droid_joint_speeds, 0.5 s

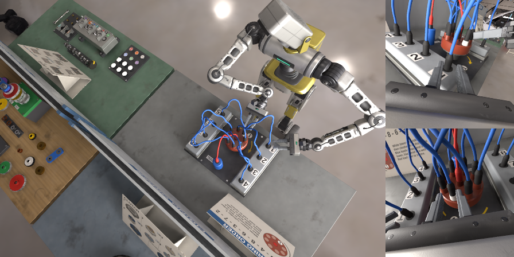R joints 80 10 -112 122 8 -102 -68, 420 23 144, 90 10 -42, 11 -99 -1, 27. L joints -4 68 -33 112 -2 24 -130, 402 191 95, 57 -81 -14, -82 -58 0, 27. Torso joints 472. Base. Camera 878 301 1539, -17 -34 -92, -64 75 -16

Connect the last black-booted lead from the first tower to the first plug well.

[0.25, 0.54, -0.36, 0.26, -0.50, 1.24, -0.15, 0.76, -0.76, -0.34, 0.65, 0.55, 0.15, -0.42, -0.53, 0.76, 0.000, 0.000, 0.000, 0.000]
